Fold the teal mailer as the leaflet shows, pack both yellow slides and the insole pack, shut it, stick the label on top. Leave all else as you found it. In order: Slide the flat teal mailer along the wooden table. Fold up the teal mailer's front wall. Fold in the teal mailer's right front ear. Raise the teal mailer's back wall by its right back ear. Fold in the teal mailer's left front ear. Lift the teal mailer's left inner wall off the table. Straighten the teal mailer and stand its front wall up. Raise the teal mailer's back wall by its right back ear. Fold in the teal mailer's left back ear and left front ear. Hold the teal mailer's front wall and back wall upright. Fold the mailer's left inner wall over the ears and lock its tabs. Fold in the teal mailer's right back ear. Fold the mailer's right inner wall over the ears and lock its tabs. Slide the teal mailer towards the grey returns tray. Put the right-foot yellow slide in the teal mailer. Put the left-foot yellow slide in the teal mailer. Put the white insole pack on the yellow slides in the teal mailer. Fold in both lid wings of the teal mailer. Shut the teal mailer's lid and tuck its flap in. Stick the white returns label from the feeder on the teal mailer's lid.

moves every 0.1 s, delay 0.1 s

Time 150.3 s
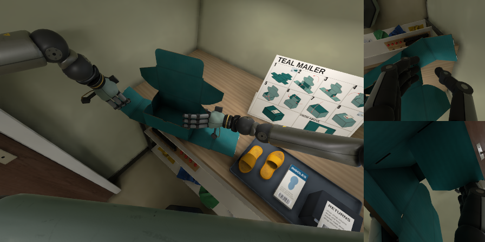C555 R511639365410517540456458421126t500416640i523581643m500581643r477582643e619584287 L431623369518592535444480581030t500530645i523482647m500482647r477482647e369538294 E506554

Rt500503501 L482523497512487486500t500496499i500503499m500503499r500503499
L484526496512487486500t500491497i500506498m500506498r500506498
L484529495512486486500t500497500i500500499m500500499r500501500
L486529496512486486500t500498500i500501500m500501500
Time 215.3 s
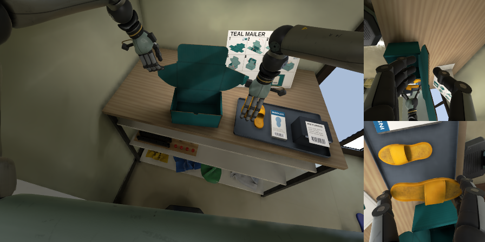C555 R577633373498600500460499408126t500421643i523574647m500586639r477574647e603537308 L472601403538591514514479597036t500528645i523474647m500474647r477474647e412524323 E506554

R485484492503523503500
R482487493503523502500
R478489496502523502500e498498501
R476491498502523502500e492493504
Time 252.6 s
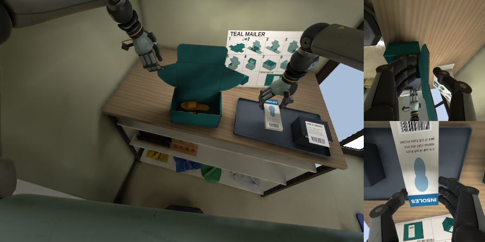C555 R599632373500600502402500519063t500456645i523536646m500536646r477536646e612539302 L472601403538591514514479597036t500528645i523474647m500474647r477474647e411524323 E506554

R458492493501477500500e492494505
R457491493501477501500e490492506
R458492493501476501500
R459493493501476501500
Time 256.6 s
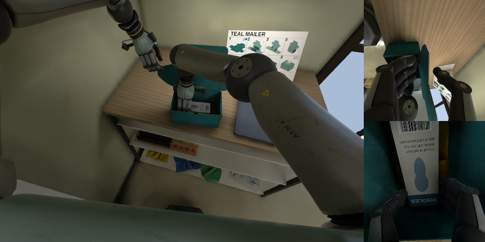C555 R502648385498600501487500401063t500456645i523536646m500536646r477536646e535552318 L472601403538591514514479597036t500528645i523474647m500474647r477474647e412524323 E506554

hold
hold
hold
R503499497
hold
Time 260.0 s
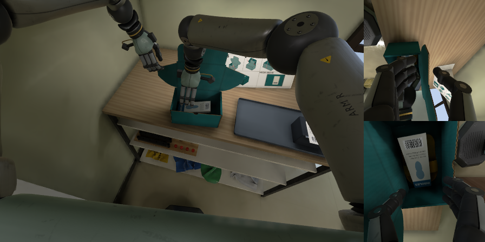C555 R507626381494600502481501402078t500451645i523546646m500546646r477546647e554534319 L472601403538591514514479597036t500528645i523474647m500474647r477474647e412524323 E506554

R547478491501501506500t500509500i500488500m500488500r500488500
R548480492501500505500t500508500i500488500m500488500r500488500
R548479492500500505500t500509500i500490500m500489500r500489500
R547479492500500505500t500511500i500495500m500495500r500495500
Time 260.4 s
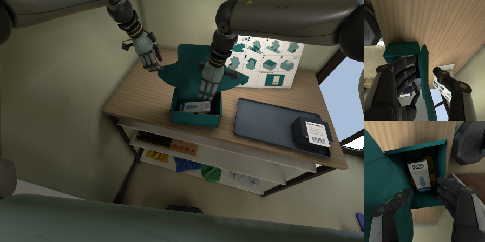C555 R526616379486599504478501402054t500461645i523533646m500533646r477534647e579525315 L472601403538591514514479597036t500528645i523474647m500474647r477474647e412524323 E506554

R547480494501500505500t500505500i500496500m500496500r500496500
R544481498501499505500t500505500
R541482504503499505500i500499500
R537483512508497505500t500507498i500497499m500497499r500496499
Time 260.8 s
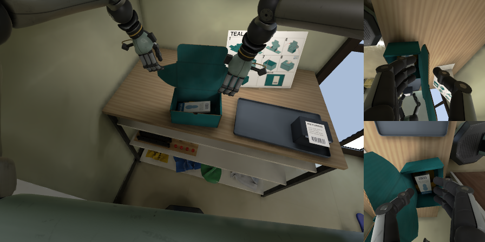C555 R546607377478597506479501402040t500469645i523527646m500527646r477527647e597522307 L472601403538591514514479597036t500528645i523474647m500474647r477474647e411524323 E506554

R533484520513495505500t500503500i500499500m500499500r500499500
R530486527515494505500t500503499i500498500m500498500r500498500
R526488529515494504500t500499501i500501501m500501501r500501501
R516492519510496502500r500501500
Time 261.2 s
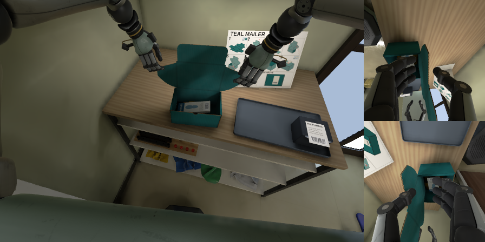C555 R561600386470593520485516402034t500473644i523525646m500525646r477525646e608522300 L472601403538591514514479597036t500528645i523474647m500474647r477474647e411524323 E506554

Rm500501500
hold
hold
hold
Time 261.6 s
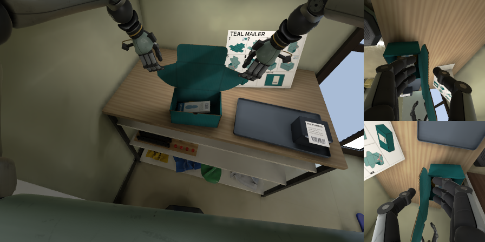C555 R565598391468591526488524404036t500472645i523526647m500526647r477526647e610523299 L472601403538591514514479597036t500528645i523474647m500474647r477474647e411524323 E506554

hold
R499499499
R498499500
hold
hold
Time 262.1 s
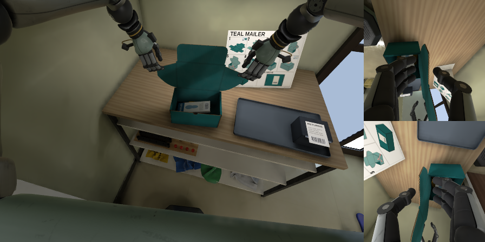C555 R564598392468591526488524404036t500472645i523526647m500526646r477526646e610523299 L472601403538591514514479597036t500528645i523474647m500474647r477474647e411524323 E506554

hold
R494515504 L504515499501499500500
R489530509t500502500i500498500m500499500r500499500 L508530500502498500500t500498500i500502500m500502500r500502500
R489533510t500506500i500495500m500495500r500495500e485515516 L508533502t500495500i500505500m500505500r500505500
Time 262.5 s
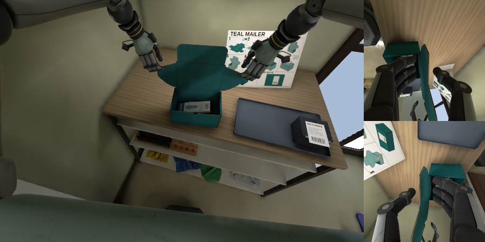C555 R564600393468591527488524404036t500472645i523526647m500526646r477526646e609525301 L472603403538591515514479597036t500528645i523474647m500474647r477474647e411526324 E506554

R492523507500499500500 L507522503501499499500
R496511502t500506500i500495500m500495500r500495500 L504511500t500495500i500505500m500505500r500505500
Rt500506500i500494500m500495500r500495500 L502502497t500495500i500505500m500505500r500505500
Rt500506500m500495500r500495500 Lt500495500i500505500m500505500r500505500
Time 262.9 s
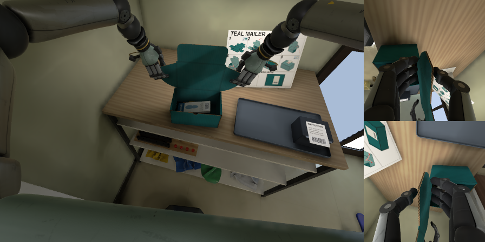C555 R560611396467591525489523403027t500477645i523522647m500522646r477522646e605529304 L476614404538591516512478597027t500524645i523479647m500479647r477479647e412531325 E506554

Rt500506500i500494500m500495500r500495500 Lt500495500i500505500m500505500r500505500
Rt500506500i500494500m500495500r500495500 Lt500495500i500505500m500505500r500505500
R499500499t500506500i500494500m500495500r500495500 Lt500495500i500505500m500505500r500505500
Rt500506500i500494500m500495500r500495500 Lt500495500i500505500m500505500r500505500
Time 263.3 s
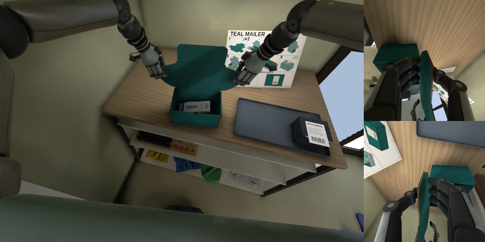C555 R560611396467591526489523403015t500483645i523515647m500516647r477516646e605529305 L476613404538591517512477597017t500519645i523484647m500484647r477484647e412531326 E506554

Rt500506500i500494500m500495500r500495500 Lt500495500i500505500m500505500r500505500
Rt500506500i500494500m500495500r500495500 Lt500495500i500505500m500505500r500505500
Rt500501500i500497500m500495500r500495500 Lt500495500i500505500m500505500r500505500
Ri500499499m500495500r500495500 Lt500495500i500505500m500505500r500505500
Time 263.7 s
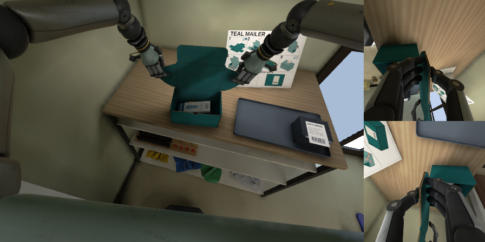C555 R560611396467591526489523403004t500489646i523510647m500511647r477511647e605529304 L476613404538591517512477597006t500514645i523490647m500490647r477490647e412531325 E506554

Rm500495500r500495500 Lt500499500i500501500m500501500r500501500
Rt500507497i500495498m500498499r500498499 Lt500491496i500505498m500504498r500503498
Rt500517493i500490497m500495497r500495497 Lt500483491i500509495m500508496r500507496
R499499498500502501500t500524487i500486495m500491495r500492495 L500499498500499500500t500477486i500513493m500511494r500511494
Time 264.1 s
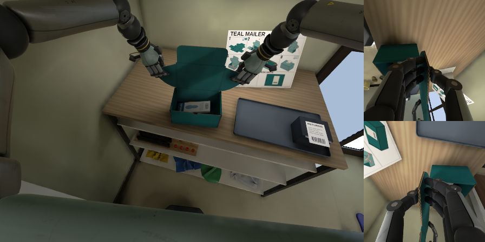C555 R560611396467591526489523403001t500488646i523509647m500507647r477506647e605529304 L476613404538591517512477597001t500512645i523491647m500493647r477494646e412531325 E506554

R498499495499508501500t500524486i500486494m500489494r500489494 L500499494499492500500t500479488r500509496
R496499491498515501500t500523487m500488495 L501499490498485500500t500478488i500513495m500511495r500510496
R495499488498518501500 L501498488497482499500i500512495
R495499488498519502500m500489495 L502498487497482499500
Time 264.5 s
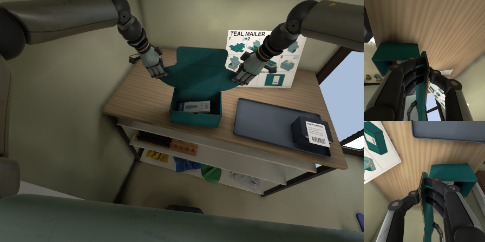C555 R559611394470591528477521405000t500491645i523507647m500507646r477507646e607529303 L476614402536591519501479598000t500509644i523493646m500494646r477495645e410532324 E506554

R494499489497518502500 L503499487497482499500r500511495
R494499489497518502500 L504500489497481499500
R492499490497519503500 L504500490496481498500
R491499492496518504500 L506499490495482497500
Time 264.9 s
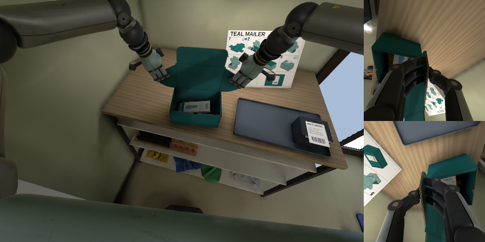C555 R558611390476592532451517414000t500491645i523506647m500507646r477507646e610531301 L476614398531592524474484595000t500509644i523494646m500494646r477495645e406533323 E506554

R491499493496518504500 L507498490495482496500
R490498493496518505500 L507499490495482496500e504501502
R490498492496518505500 L508499490495482496500
R491499493496518505500 L508498491495483496500
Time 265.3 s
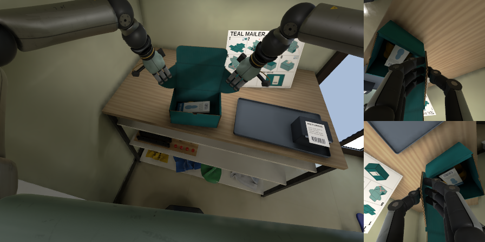C555 R555611387479592532429508430000t500491645i523506646m500507646r477507646e611532301 L478614394529592526448492585000t500509644i523493646m500494646r477495645e405534323 E506554

R490499493496518505500 L508499491494483496500
R490499493497518505500e497502503 L508499491495482496500
R490499495498518506500e497502503 L508499492496482495500
R490498497499518506500e497503503 L509499494497482495500
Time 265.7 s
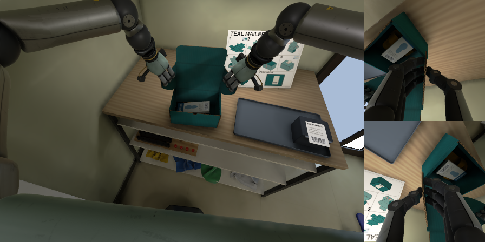C555 R552612384481593533413499451000t500492644i523506646m500507646r477507646e610533302 L481614391527593526427501569000t500509644i523493646m500494646r477495645e406535324 E506554

R489499497499518506500 L510499495497482495500
R490499498500518506500 L510499495498482494500
R490499498500517506500 L509499495498482494500
R489499498500517506500 L509499495498482494500
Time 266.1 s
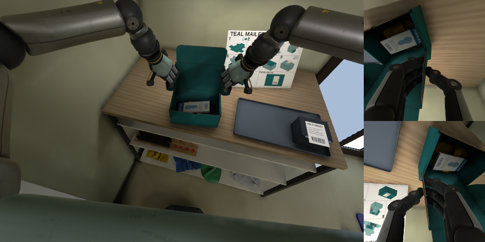C555 R548611384482591536403490477000t500492644i523506646m500507646r477507646e610535303 L485614389526592530412510546000t500509644i523493646m500494646r477494646e406538324 E506554

R489499498500518506500 L509499495498482494500t500480489r500513494
R490499498500518506500 L509499495498483495500
R490499497500518506500 L509499495498483495500
R491500497501517505500 L508500495499483495500
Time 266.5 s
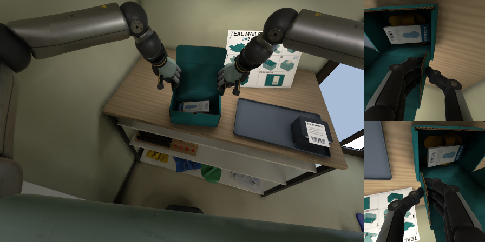C555 R543611383484590540402481503000t500492644i523506646m500507646r477508646e608537304 L488613388525590534404519521000t500508644i523493646m500494646r477494646e408540325 E506554

R493504493506512503500t500521489i500487494m500488494r500486494 L505504491505488495500e496506499
R495508488512506501500e511508493 L501508487512494496500e486509495
R497511484517502499500e516510489 L498511484516498497500
R498513483518500498500 L498513485518500497500
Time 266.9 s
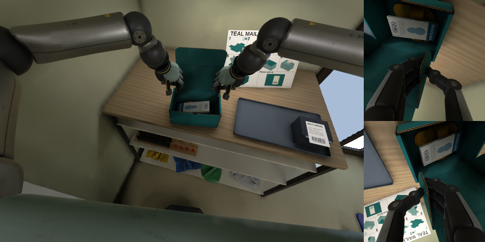C555 R540613381488586550405475519000t500493644i523506646m500507646r477509647e610539303 L491615385524586546403524506000t500508643i523494646m500493646r477494646e405542324 E506554

R499516484519498497500 L497516486519502498500t500481490r500515492
R499516486518496496500t500520490m500487494r500484493 L496516487519503499500
R500517487518496495500 L496517489519504500500
R500516489517496495500 L496516491517503501500e483520490
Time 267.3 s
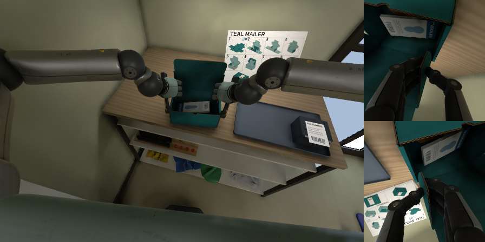C555 R540618376490569571404476510000t500492644i523506647m500507646r477508647e616546299 L490621380528569567404524515000t500508643i523494646m500494646r477494646e397550321 E506554

R501511492511498497500 L496511494511502501500
hold
hold
R500500499 L499500500
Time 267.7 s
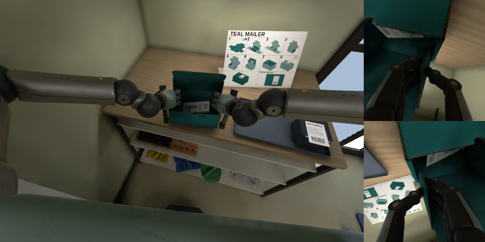C555 R540623373490557581402479503000t500492644i523506647m500507646r477508647e620552296 L489625377529558576404520521000t500508643i523494646m500493646r477494646e392556318 E506554

Rt500515492i500490495m500490495r500489494
Rt500505498i500496499m500497499r500496499
Rt500499500i500501500m500501500r500501500
hold
Rt500499500i500501500m500501500
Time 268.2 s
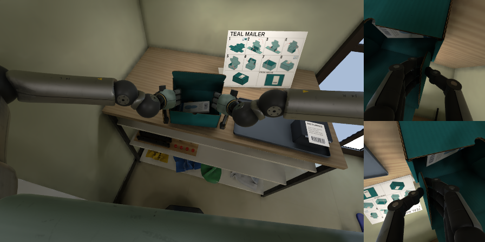C555 R540623373490557581402479503000t500491645i523507647m500509647r477509647e620552295 L489625377529558576404520522000t500508643i523494646m500493646r477493646e392556318 E506554

Ri500501500r500501500 Lt500482491i500512494m500512495
Rt500497500i500503500m500503500r500503500
Rt500493500i500508500m500506500r500507500
Rt500488500i500511500m500510500r500509500
Rt500486500i500510500m500509500
